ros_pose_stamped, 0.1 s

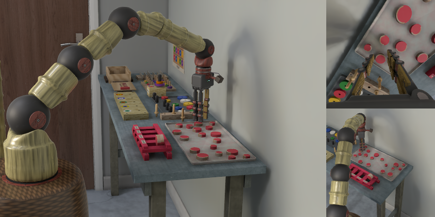R 781 171 51, 0 0 -100, -92 -39 0, 41. Base. Camera -275 -1408 600, 47 84 -27, 88 -48 1
pose: {position: {x: 0.7808, y: 0.1710, z: 0.0506}, orientation: {x: -0.833, y: 0.554, z: 0.001, w: 0.000}}
gripper: {position: 0.0412}
base: {forward: 0.0000, left: 0.0000, turn_left: 0.000}

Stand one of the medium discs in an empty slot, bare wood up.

pose: {position: {x: 0.7815, y: 0.1710, z: 0.0447}, orientation: {x: -0.833, y: 0.554, z: 0.001, w: 0.000}}
